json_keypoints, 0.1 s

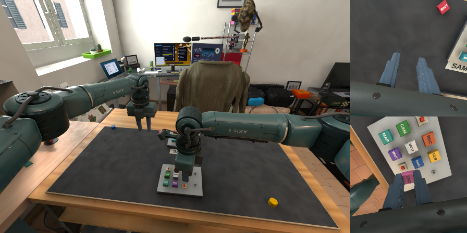R 412 -24 83, 0 -1 -100, 97 -25 0, 18. L 626 156 106, 0 0 -100, -7 -100 0, 30. Base. Camera 119 3 491, 84 3 -53, 3 -100 0
{"right": {"points": [412.2, -23.1, 202.6, 393.6, -19.3, 82.6, 430.2, -28.9, 82.6]}, "left": {"points": [626.2, 156.0, 226.2, 624.2, 131.5, 106.1, 627.4, 181.0, 106.2]}, "base": [0.0, 0.0, 0.000]}

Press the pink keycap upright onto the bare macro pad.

{"right": {"points": [403.4, -18.8, 189.9, 393.4, -17.5, 69.9, 413.2, -20.0, 69.9]}, "base": [0.1, 0.2, 0.000]}
